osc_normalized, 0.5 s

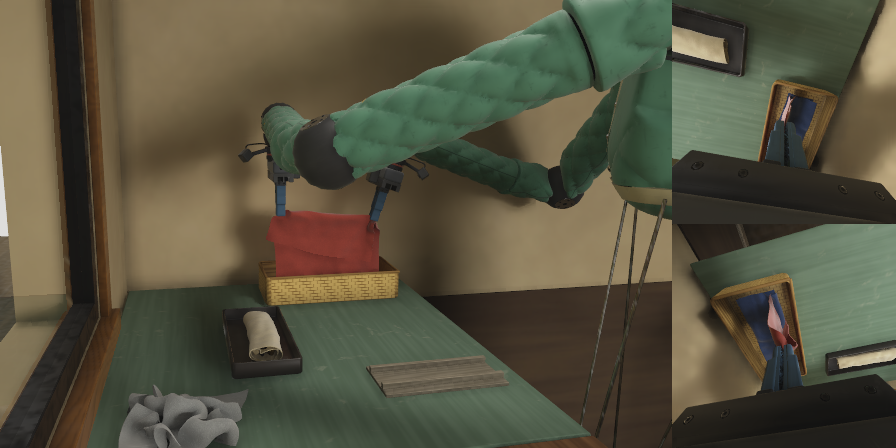R 708 -222 204, 23 18 -96, -62 79 0, 2. L 890 -80 223, 0 1 -100, 62 -79 -1, 3. Base. Camera 141 1219 467, 41 -89 -18, -91 -42 1

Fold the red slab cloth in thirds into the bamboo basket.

[0.000, 0.004, -0.005, 0.003, 0.006, 0.006, 0.94, -0.003, 0.003, -0.007, 0.000, 0.000, 0.000, 0.93, 0.000, 0.000, 0.000]
